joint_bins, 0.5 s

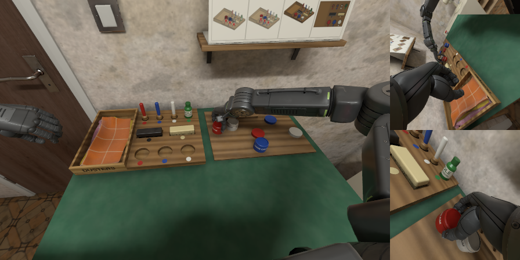R joints 100 52 -115 104 60 -46 55, 572 -206 842, 0 0 -100, 98 22 0, 43, tips 13 6 105, 18 62 106, 4 61 105, -10 55 102, -23 57 92. L joints 94 78 -78 105 123 -77 -72, 455 299 1001, 28 -2 -96, 9 100 1, 19, tips 16 -28 105, 18 -60 105, 3 -60 105, -10 -61 102, -23 -62 92. Torso joints 626. Base. Head -12 46. Camera 133 -16 1297, 68 -14 -72, -20 -98 0

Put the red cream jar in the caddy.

136 117 138 171 113 92 174 90 128 128 128 128 128 128 128 128 128 128 128 128 128 128 128 128 128 128 128 128 128 128 58 128 128 128 128 128 128 128 128 128 128 128 128 128 128 128 128 128 128 128 128 128
